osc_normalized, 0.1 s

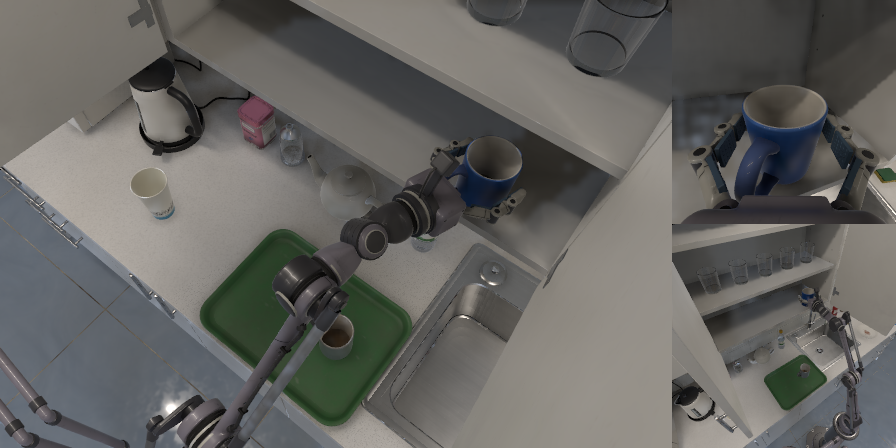R 649 -139 585, 94 -30 -16, -30 -95 0, 96. Camera 144 -241 1249, 38 30 -87, 61 -79 0

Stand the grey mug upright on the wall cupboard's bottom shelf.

[-0.036, 0.010, 0.006, 0.000, 0.000, 0.000, -0.81]
